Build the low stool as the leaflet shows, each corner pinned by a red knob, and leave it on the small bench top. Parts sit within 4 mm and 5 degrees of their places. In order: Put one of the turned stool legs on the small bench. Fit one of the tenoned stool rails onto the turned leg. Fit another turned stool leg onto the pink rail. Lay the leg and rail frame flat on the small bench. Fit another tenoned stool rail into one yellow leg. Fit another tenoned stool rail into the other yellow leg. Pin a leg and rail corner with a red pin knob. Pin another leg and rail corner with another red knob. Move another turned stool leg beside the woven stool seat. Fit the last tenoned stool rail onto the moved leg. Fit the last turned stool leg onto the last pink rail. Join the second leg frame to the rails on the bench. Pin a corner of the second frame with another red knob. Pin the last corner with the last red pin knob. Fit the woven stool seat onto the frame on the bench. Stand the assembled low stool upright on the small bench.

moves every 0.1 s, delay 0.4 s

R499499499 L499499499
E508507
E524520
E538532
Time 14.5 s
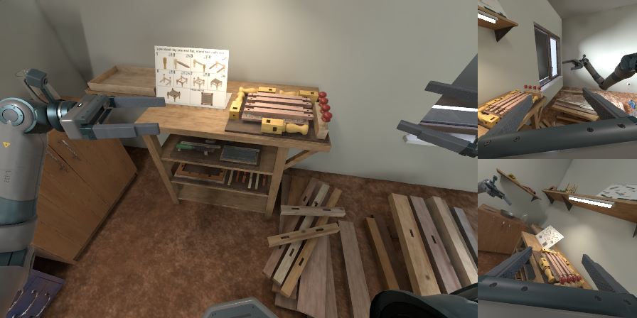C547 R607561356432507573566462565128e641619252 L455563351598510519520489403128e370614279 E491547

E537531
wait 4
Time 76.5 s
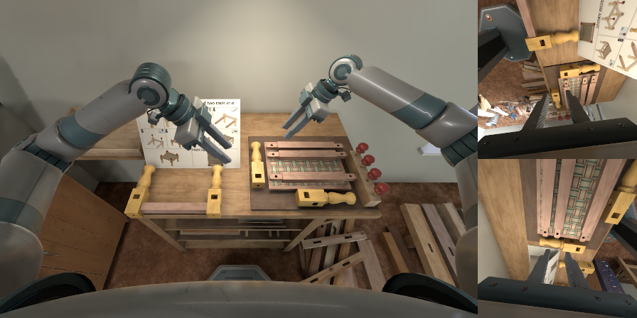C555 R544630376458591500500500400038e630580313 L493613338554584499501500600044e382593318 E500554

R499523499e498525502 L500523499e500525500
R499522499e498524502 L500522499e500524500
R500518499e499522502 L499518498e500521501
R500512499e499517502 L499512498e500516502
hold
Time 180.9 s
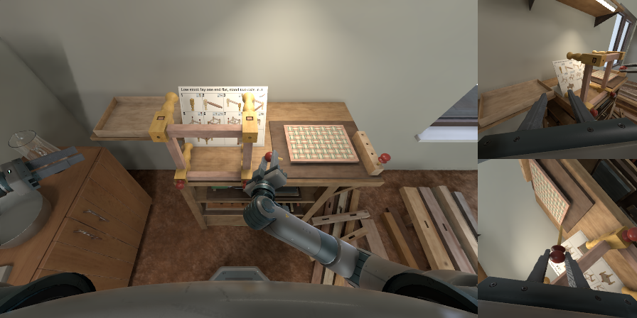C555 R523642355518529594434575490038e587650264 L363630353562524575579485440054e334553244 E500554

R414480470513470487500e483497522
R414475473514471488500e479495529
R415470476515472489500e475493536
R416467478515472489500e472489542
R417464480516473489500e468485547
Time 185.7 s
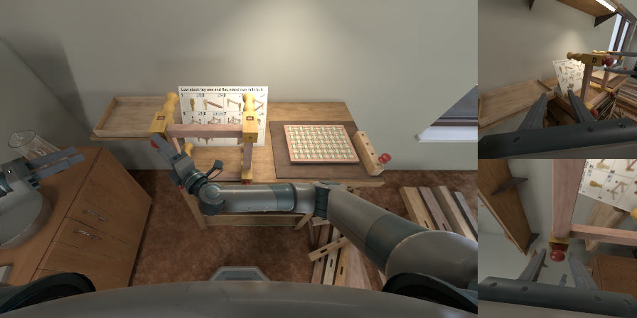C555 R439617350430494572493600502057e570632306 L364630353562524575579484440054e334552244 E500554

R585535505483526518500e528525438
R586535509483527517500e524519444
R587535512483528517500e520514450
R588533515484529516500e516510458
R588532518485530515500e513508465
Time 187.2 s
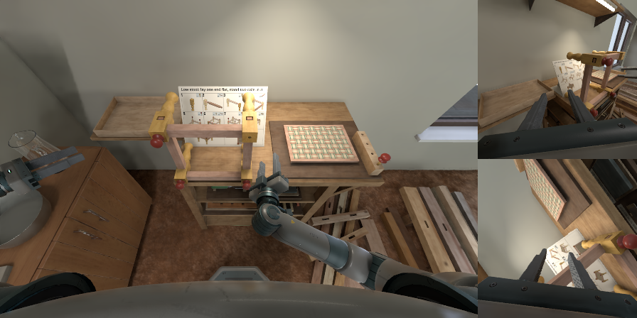C555 R537651361522531593427568495054e598647261 L363630353562524575579485440054e334553244 E500554

R587503508493523518500e523489502
R586501504495521518500e528486499
R585499501496518518500
R585497499496515519500
R584496497496511519500
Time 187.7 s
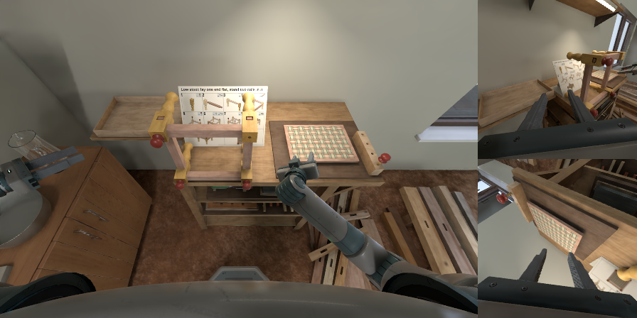C555 R574656368545550574415550518054e605644262 L363630353562524575579485440054e334553244 E500554

R583495496497508518500
R582495495497505517500e549469479
R581495494497503517500e549465478
R581495493497501517500e548461477
R580495493497499516500
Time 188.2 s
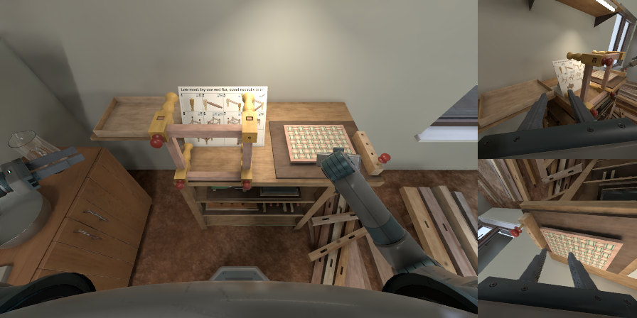C555 R613656368543568559410526536054e621636257 L363630353562524575579485440054e334553244 E500554

R575497495497498514500
R566500497497498512500
R546506502498498508500
R527510505
R511509505
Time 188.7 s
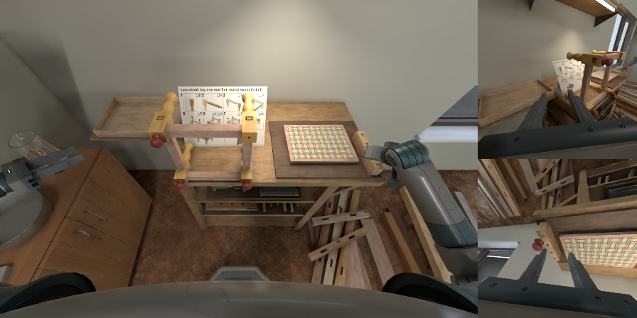C555 R643655366528578555407508536054e640620247 L363630353562524575579485440054e333553244 E500554

hold
hold
hold
hold
R502508503
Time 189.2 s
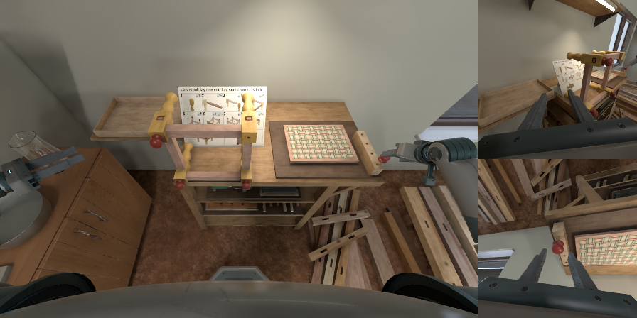C555 R658657368519582554406500534054e644616247 L363630353562524575579485440054e333553244 E500554

R503516508500501500500
R505523513
R506525515
R506523514
R505518511
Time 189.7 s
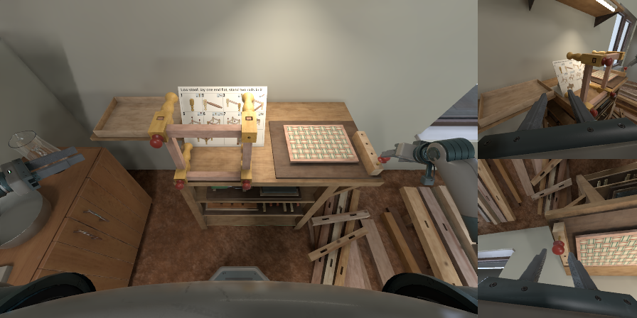C555 R659660369520582554406500534054e643617249 L363630353562524575579485440054e333553244 E500554

R503511507
hold
hold
R501499499500500500460
R501499499500500500460
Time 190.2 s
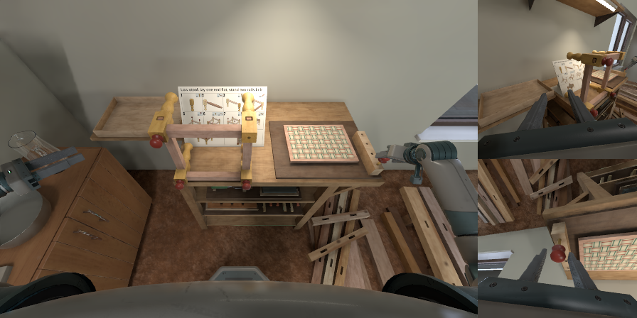C555 R660669374520582554406500535054e639620254 L363630353562524575579485440054e333553244 E500554

R501499499500500500460
R500499499500500500490
R500499499501500500490
R500499499501500500490
hold
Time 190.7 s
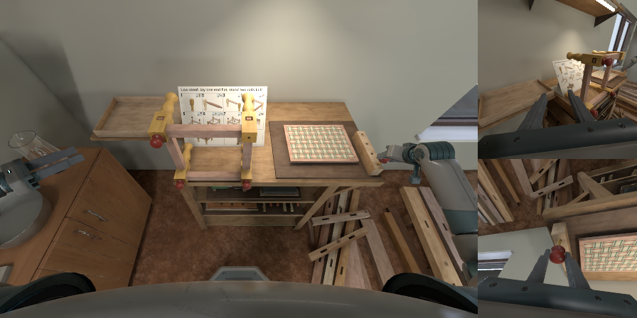C555 R661669375520582553406500535038e639620254 L363630353562524575579485440054e333553244 E500554

R501499499500500500500
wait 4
R500487499
R500474499
R500460499
R498455499
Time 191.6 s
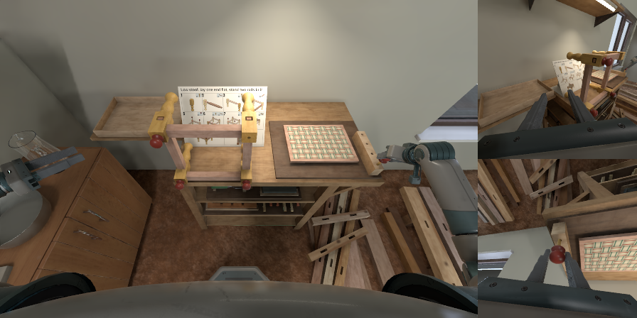C555 R661669375520582554406500535038e639620254 L363630353562524575579485440054e333553244 E500554

R484460499
R467470499501499500500
R445484499502498499500
R430493500503498498500
R420499499503497497500
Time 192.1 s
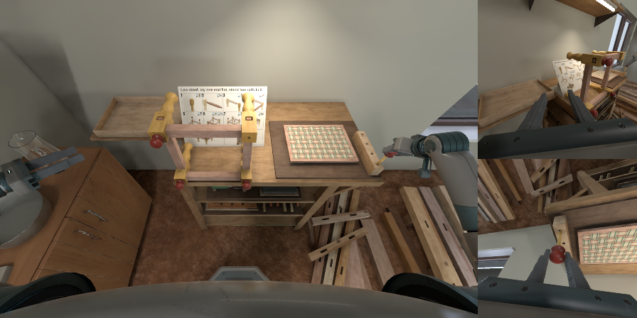C555 R658654375520582554406500535038e643615255 L363630353562524575579485440054e333553244 E500554

R417500498503497496500
R416501496504496494500
R416500495504495492500
R417500493504493490500
R417499491504491488500
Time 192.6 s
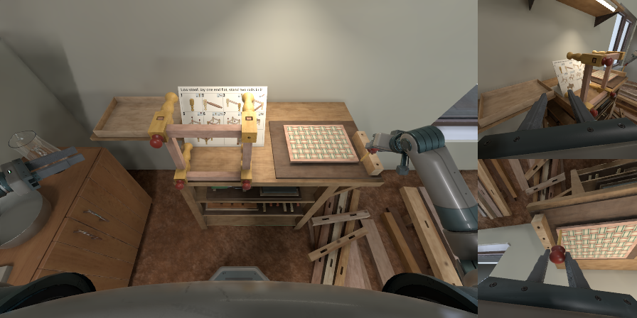C555 R632651375522579557405503532038e636623257 L363630353562524575579485440054e333553244 E500554

R418499488505490486500
R418499486505488484500
R419498483505486481500
R419496480505484479500
R420495478506482478500e465516508
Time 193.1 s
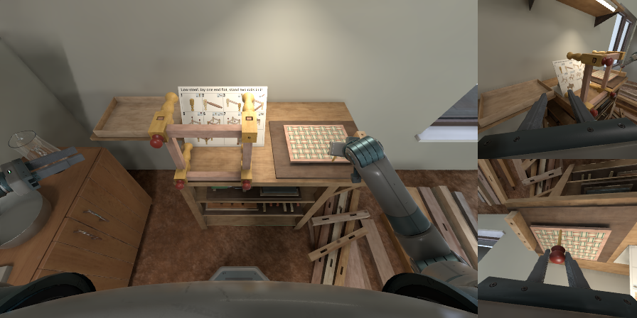C555 R596652372528572564404516523038e620635263 L363630353562524575579485440054e333553244 E500554

R420494476506480477500e468514507
R420493473507478476500e470512506
R420492471507477476500e471511505
R420490469508475477500e473510504
R419488469508474479500e474508505
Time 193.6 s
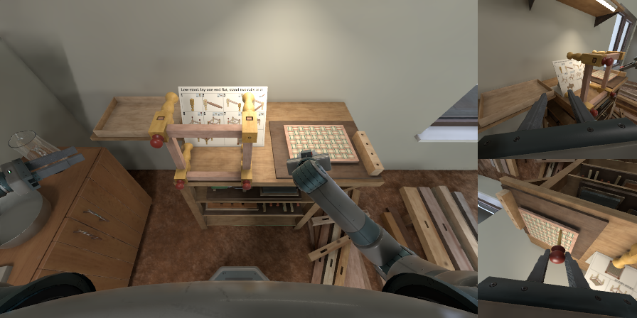C555 R562650365531557576410544503038e605643266 L363630353562524575579485440054e334553244 E500554

R419486468509473480500e476507505
R419483467510473482500e477505507
R419480467511473484500e478504508
R419476467512472486500e478503511
R420472467514473488500e477501514
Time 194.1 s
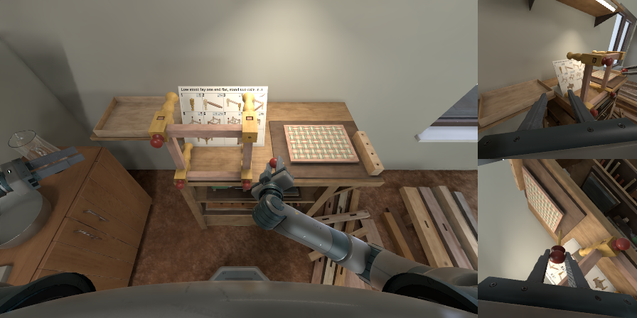C555 R525646351515538591436574480038e593647268 L363630353562524575579485440054e334553244 E500554

R421468467515473489500e476500518
R423462468517474489500e474498522
R424458468517474489500e472496526
R426454468518475489500e470493530
R428452468519476488500e467490534
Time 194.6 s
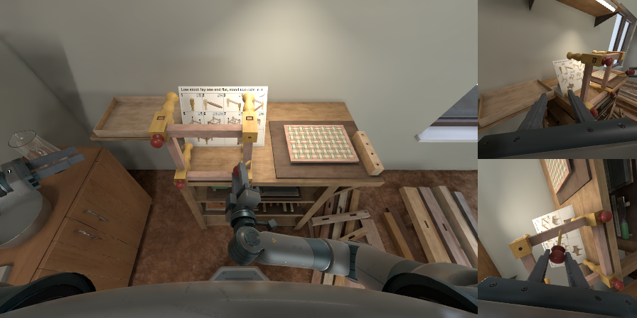C555 R494636339488521597459588475038e583649272 L363630353562524575579485440054e334553244 E500554

R434453470519478488500e467487535
R443456474517481489500e468485535
R458466480513485491500
R472476486509490494500
R486487491
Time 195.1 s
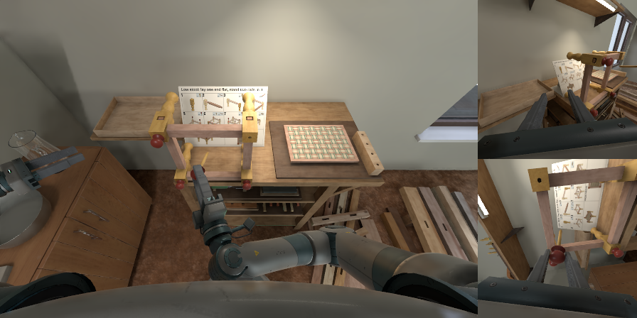C555 R463618326456502590482598489038e570646284 L363630353562524575579485440054e334553244 E500554

hold
R499497498501499500500
hold
hold
hold
